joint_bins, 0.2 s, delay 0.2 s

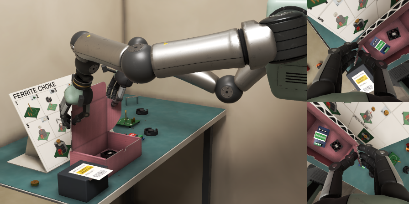R joints 38 -5 -3 79 -8 -92 64, 740 -149 1032, 41 6 -91, 59 -78 21, 0, tips 0 -8 145, 23 7 146, 0 9 146, -23 11 147. L joints 76 17 -68 54 -69 -26 156, 765 101 1031, 39 -15 -91, -72 -67 -20, 0, tips 0 9 145, 23 -6 146, 0 -8 146, -23 -10 147. Torso joints 853. Base. Camera -77 1341 1530, 39 -88 -28, -92 -40 0

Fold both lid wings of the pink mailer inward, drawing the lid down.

128 127 124 128 143 126 146 0 128 128 128 128 128 128 128 128 128 128 128 128 124 126 138 128 124 121 156 0 128 128 128 128 128 128 128 128 128 128 128 128 128 128 128 128
